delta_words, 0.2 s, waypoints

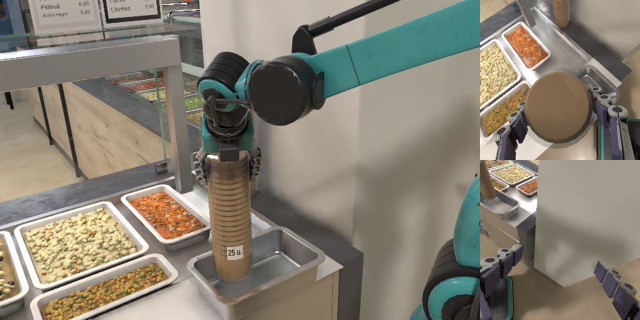R 602 236 880, -59 64 49, 58 -8 81, 116. L -39 347 783, -5 82 57, 100 0 9, 80. Camera 1523, -2 38 93, 100 5 0

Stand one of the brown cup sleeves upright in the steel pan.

R left 1 tipaway 0 L right 3 down 37 away 1 tipaway 0 close 3
